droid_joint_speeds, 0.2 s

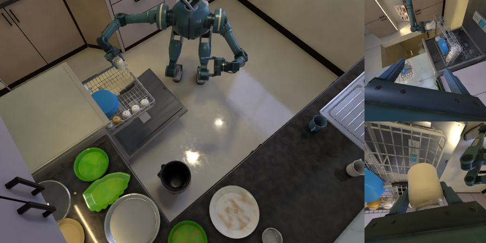R joints 21 83 -7 84 107 -95 -69, 408 -498 723, 17 42 -89, -93 38 0, 73. L joints 53 38 -21 92 123 -74 11, 501 130 893, 5 -99 -11, 53 12 -84, 98. Torso joints 98. Base. Camera 1514 117 2158, -43 -5 -90, -12 99 0

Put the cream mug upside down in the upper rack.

[-0.18, 0.17, -0.09, -0.47, 0.15, 0.09, -0.55, 0.43, 0.01, 0.00, 0.00, 0.00, 0.00, 0.00, 0.01, 0.11, -0.004, 0.000, 0.000, 0.00]
